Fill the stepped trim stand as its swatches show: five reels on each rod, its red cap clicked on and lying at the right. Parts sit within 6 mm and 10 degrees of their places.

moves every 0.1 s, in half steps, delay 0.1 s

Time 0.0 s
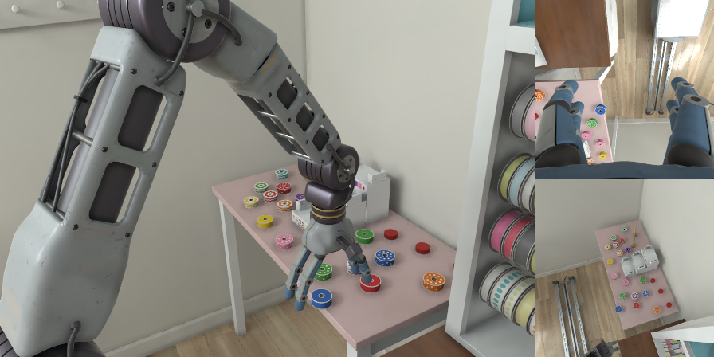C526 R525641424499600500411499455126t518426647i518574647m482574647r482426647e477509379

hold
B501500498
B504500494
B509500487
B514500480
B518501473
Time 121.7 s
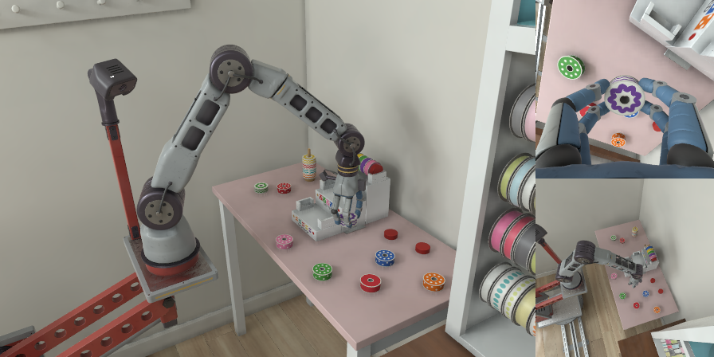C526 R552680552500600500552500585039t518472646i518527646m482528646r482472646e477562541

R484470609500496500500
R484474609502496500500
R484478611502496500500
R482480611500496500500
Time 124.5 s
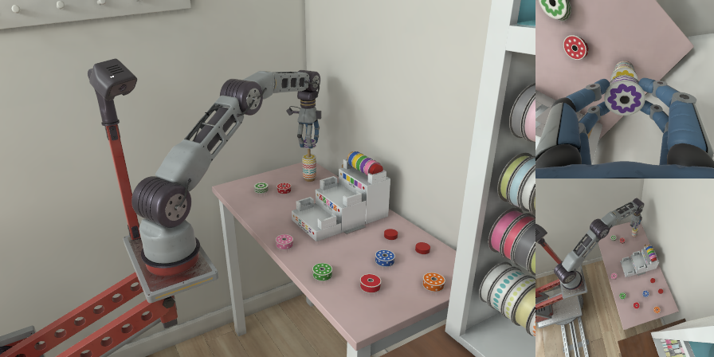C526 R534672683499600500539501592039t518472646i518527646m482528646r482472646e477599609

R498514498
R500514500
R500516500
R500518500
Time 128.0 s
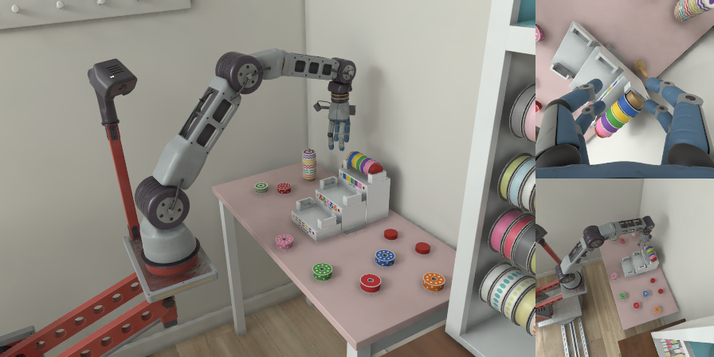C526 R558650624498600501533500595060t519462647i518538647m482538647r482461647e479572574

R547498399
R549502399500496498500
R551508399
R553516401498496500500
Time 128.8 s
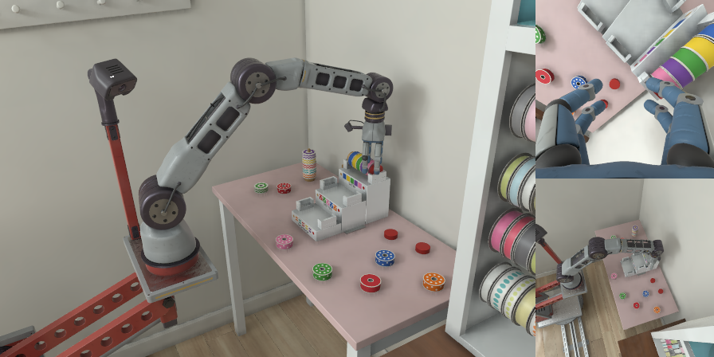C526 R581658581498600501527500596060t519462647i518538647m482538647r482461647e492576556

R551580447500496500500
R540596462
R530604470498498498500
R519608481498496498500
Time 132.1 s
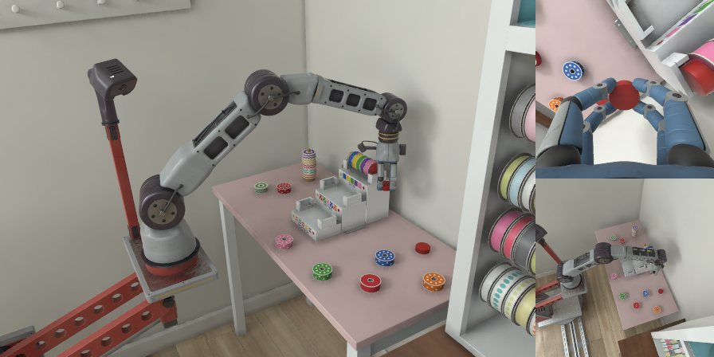C526 R585664579499600500519500598020t520482646i518518646m482518646r482481646e496580555

R456434570
R452446581500496500500
R451458587
R451468591500496500500
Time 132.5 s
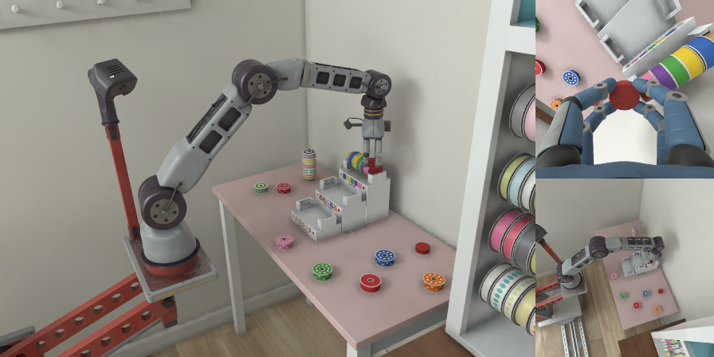C526 R575652596499600500517500599020t520482646i518518646m482518646r482481646e488574562

R451478595
R451486597500496500500
R451490597502496500500
R451496597502496502500
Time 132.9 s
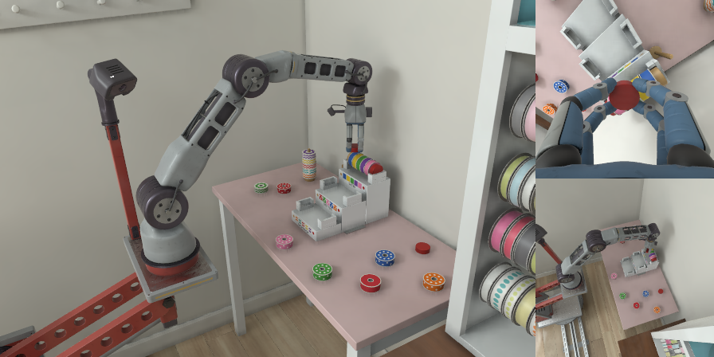C526 R566649613499600499514501599020t520482646i518518646m482518646r482481646e484573568

R451500599500496502500
R453506599500496500500
R455510599500496500500
R455514599i501468484m501468484r501532484
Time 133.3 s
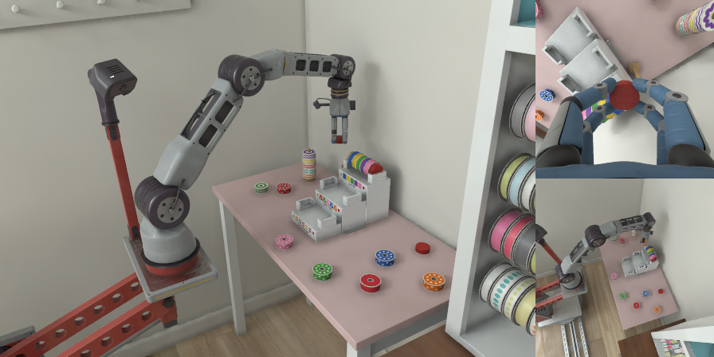C526 R555649636499600499511501599020t520482646i518518646m482518646r482481646e480576580

R455518599502496500500i501468484m501468484r501532484
R453518597502496500500i501468484m501468484r501532484
R455522597i501469484m501468483r501532483
R455526599500496500500i501469484m501468483r501532483
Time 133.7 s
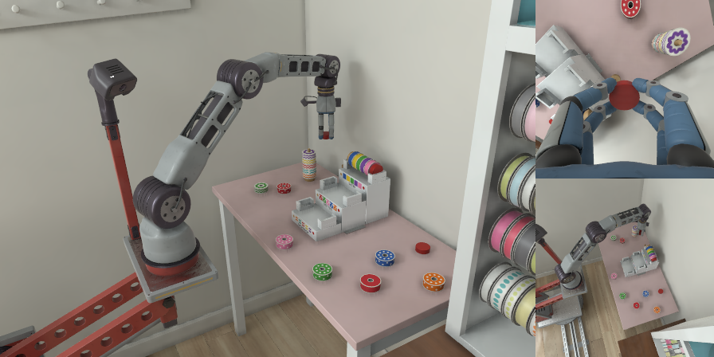C526 R547652654499600499509501600020t520482646i518518646m482518646r482481646e479580588

R457528596i501468484m501469484r501532484
R457536592i501468484m501468484r501532484
R461546586500498500500i501468484m501468484r501532484
R468560572502496500500i502468484m502468484r502532484
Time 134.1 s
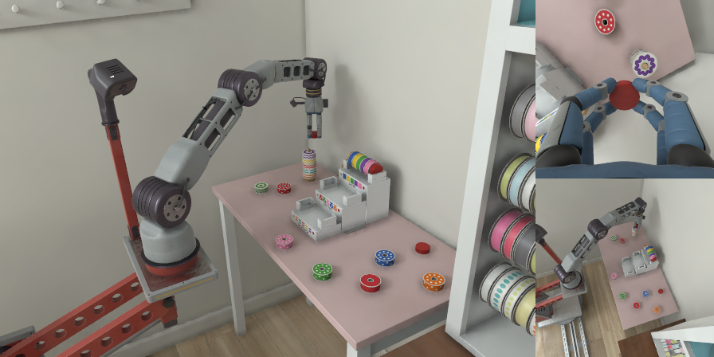C526 R538659674499600499507501600020t520482646i518518646m482518646r482481646e477589601

R479568551i502468484m502468484r502532484
R489556527i502468484m502468484r502532484
R497540512i502468484m502468483r502532484
R498518502i502468484m502468483r502532484
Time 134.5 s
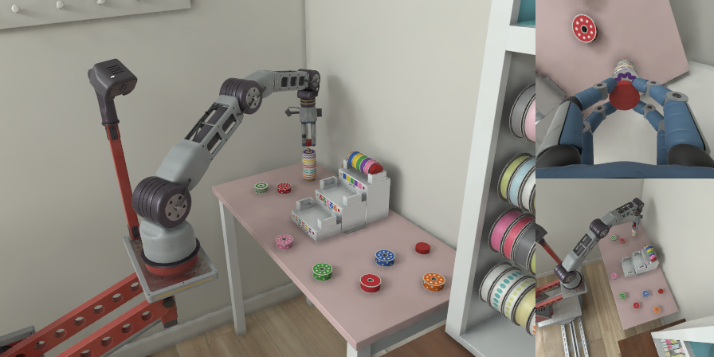C526 R534671683499600500506501600020t520482646i518518646m482518646r482481646e476598608

Ri502468484m502468484r502532484
Ri502468484m502468484r502532484
R500500500i502468484m502468484r502532484
Ri502468484m502468483r502532484
R500504500i502468484m502468483r502532484
R502510500498500498500i502468484m502468483r502532484
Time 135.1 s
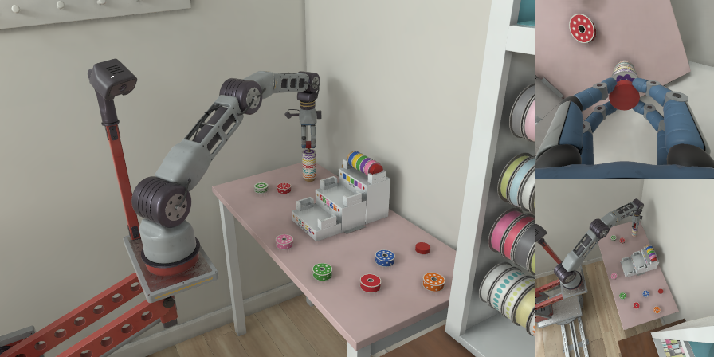C526 R533673683499600500506500600020t520482646i518518646m482518646r482481646e476599609

R502512500i502468484m502468484r502532484
R500512502i502468484m502468484r502532484
R500510500i502468484m502468483r502532484
R500512500i502468484m502468483r502532484
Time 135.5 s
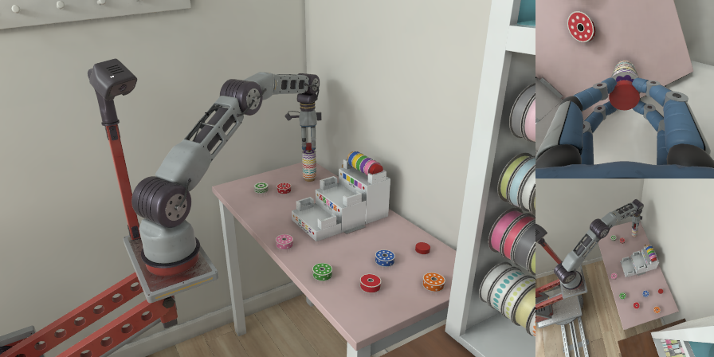C526 R534676683500600499506501600020t520482646i518518646m482518646r482481646e477600609

R500510500i502468484m502468483r502532484
R500512500i502468484m502468483r502532484
R500512500i502468484m502468483r502532484
R500512500i503468484m503468483r503532484
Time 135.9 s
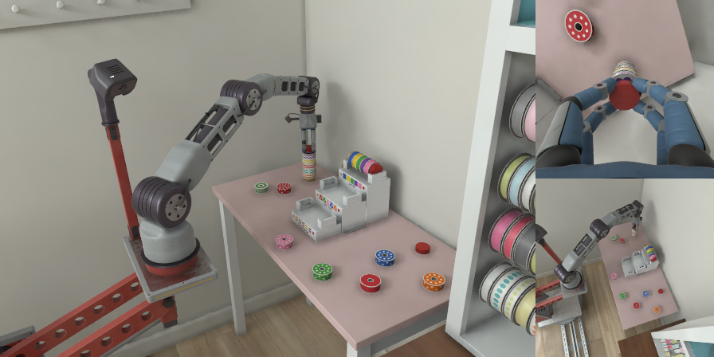C526 R534678683500600499506501600020t520482646i518518646m482518646r482481646e477600609

R500514500i503468484m503468483r503532483
R500518500i503468483m503468483r503533483
R500522500t497522489i503468484m503468483r503533483
R500526498i503468484m503468483r503533483
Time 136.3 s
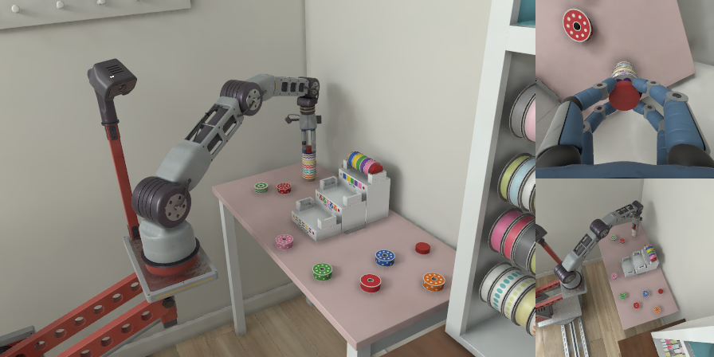C526 R534678683500600499506501600020t520482646i518518645m482517646r482481646e477600609

R500530498t497523489i503468484m503468483r503534483
R500532500t499524488i500466481m500465481r500535481
R500502500500500500500t499526487i500463479m500463479r500538479
Rm500463479
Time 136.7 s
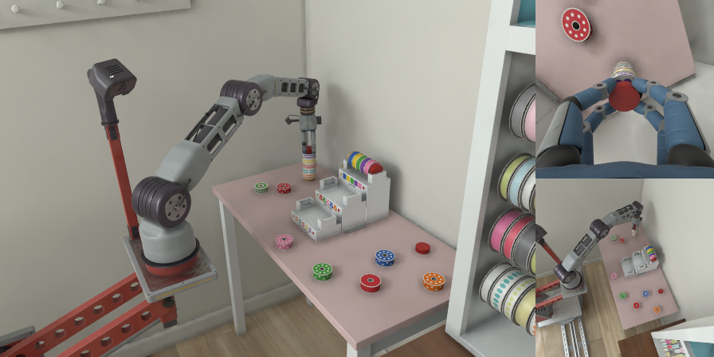C526 R534679683501600500506500600019t520482645i518518645m482517645r482481645e477600609

hold
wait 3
R500496500
R500492500t498522490i500468484m500468483r500533483
Rt498519492i500472487m500472486r500529486
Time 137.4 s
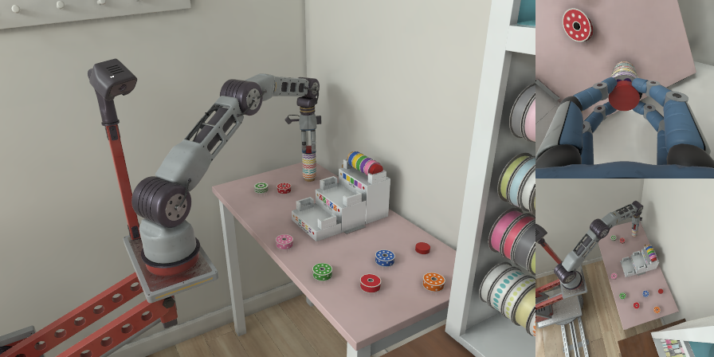C526 R534678683501600499506500600019t520483645i518518645m482517645r482481646e477600609

Rt498517493i500475489m500475488r500526488
Rt498515494i500476490m500477490r500524490
Rt498515494i500478491m500478491r500523490
Rt498514495i500479492m500480492r500522491
Rt498513495i500480492
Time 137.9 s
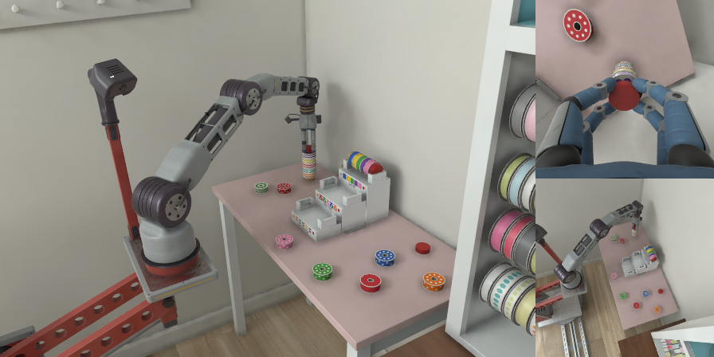C526 R534678683501600500506500600020t520482646i518518646m482518646r482481646e477599609

Rt499510496i500485494m500485494r500516494
R500502500t500504499i500494499m500495499r500506499
R500506500t500500499i500499500m500500501r500500501
Rt500499500i500501500m500501500r500499500
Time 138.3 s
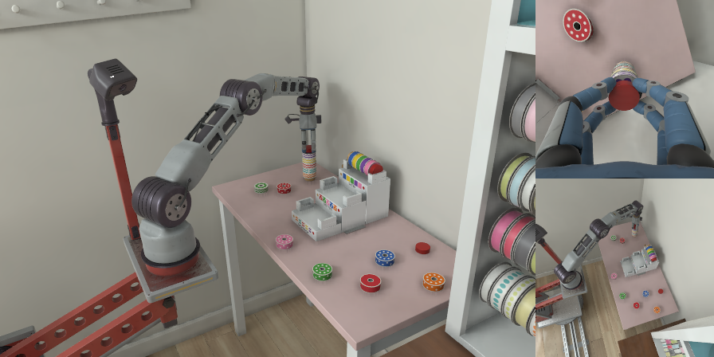C526 R534678683501600500506500600022t521481646i518519646m482519646r482480646e477599609

hold
Rt500499500i500501499m500500499r500500499
R500500500t500498499i500502499m500502499r500498499
R498492500500500498500t499493500i500507500m500508500r500494500
R498484500500500492500t498488500i500512500m500514500r500489500
R494480500499500480500t498486501i500514501m500515500r500487500
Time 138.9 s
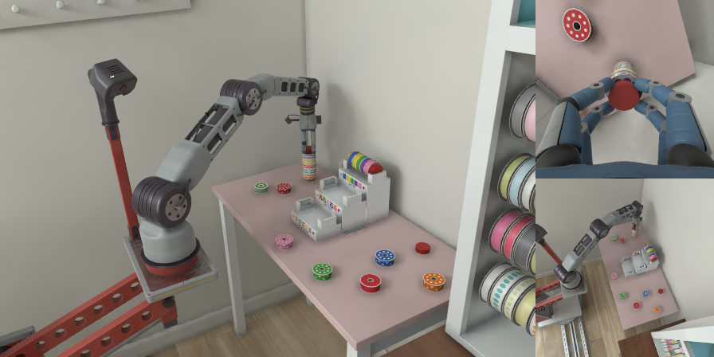C526 R533677683502600500506500600033t520475646i518524646m482524646r482475646e475598609

R492486498496500470500t499488500i500513500m500513500r500488500
R488490499496500464500t499489500i500512500m500511500r500489500
R488498501498500462500t500490500i500511500m500511500r500489500
R488502501498500462500t500492500i500509500m500509500r500491500
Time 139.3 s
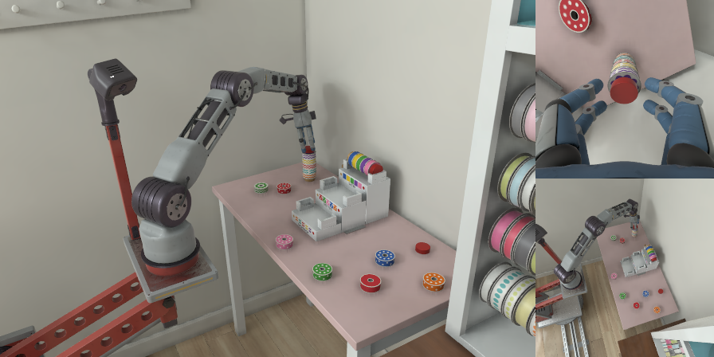C526 R533675683520598498506501600060t519461646i518538646m482538646r482462646e469591608

R490506501498500462500
R488510501498500464500i500503500
R488512501498500464500
R490518501498500462500
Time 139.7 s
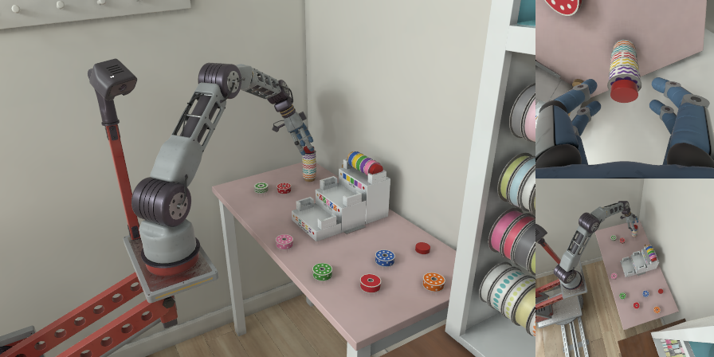C526 R531676683545589497506501600077t519454646i518546646m482546646r482454646e460584608

R490522501498500462500
R492526500498500462500
R494532500496500462500
R494538500496500462500
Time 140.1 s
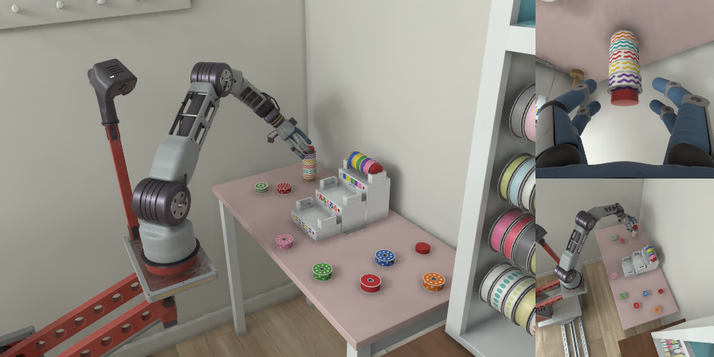C526 R530680683567574495506501600077t519454646i518547646m482547646r482453646e454585611

R494540500498500462500
R498546500498500464500
R500548502498500468500
R502540500499500478500
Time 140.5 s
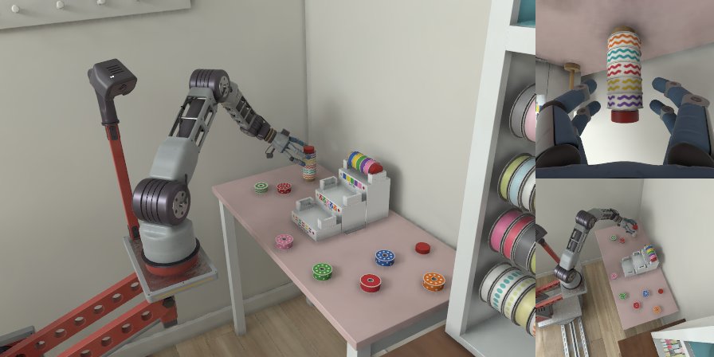C526 R529687683584553494506501600077t519454646i518547646m482547646r482453646e451593619

R500528500501498486500
R500514500502500492500
hold
hold
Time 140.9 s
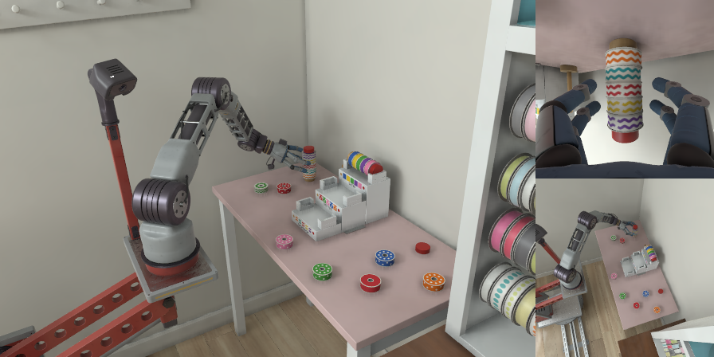C526 R530694683590543494506501600077t519454646i518547646m482547646r482453646e451599623

hold
R506502500t500502500i500498500m500498500r500502500
R512506497t500506500i500494500m500494500r500506500
R512506497t500509500i500491500m500491500r500509500
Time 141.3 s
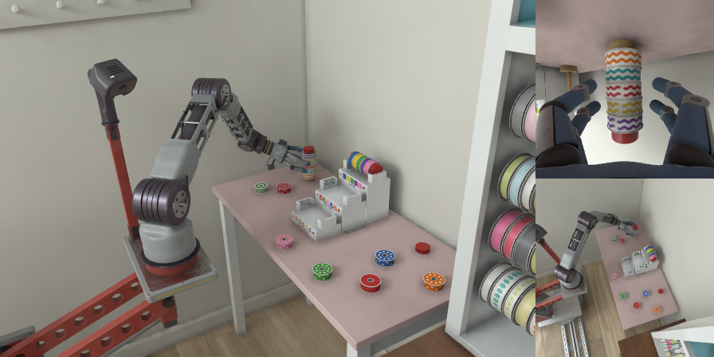C526 R531694683590543494506500600076t519454646i518546646m482546646r482454646e452600623

R508504498t500511500i500489500m500489500r500511500
R504502500t500511500i500488500m500488500r500512500
Rt500511500i500488500m500488500r500512500
Rt500504500i500492500m500492500r500508500
